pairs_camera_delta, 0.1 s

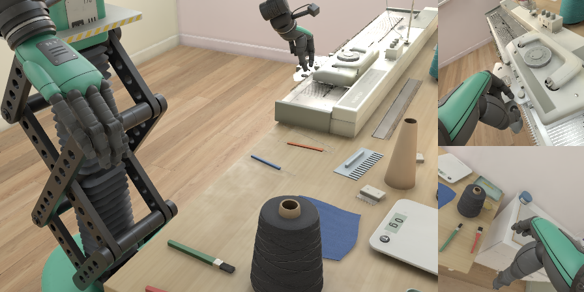R -168 -10 627, 3 87 50, 79 28 -54, 96, tips 15 -12 123, 21 106 124, 4 106 125, -13 107 122, -28 104 102. L 262 -239 1415, 25 90 36, -52 44 -73, 11, tips 15 -28 124, 16 -66 125, 6 -41 71, -10 -40 64, -21 -38 58. Camera 586, -4 -87 -50

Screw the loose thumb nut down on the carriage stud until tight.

R: position x=+0 y=+0 z=+0 | L: position x=-2 y=+3 z=-5 rotation rx=+0.1 ry=+1.5 rz=+0.8 grip=+1 thumb thumb_x=+0 thumb_y=+0 thumb_z=+0 index index_x=+0 index_y=+1 index_z=+0 middle middle_x=+0 middle_y=-1 middle_z=+2 ring ring_x=+0 ring_y=+0 ring_z=+1 little little_x=+0 little_y=+0 little_z=+1
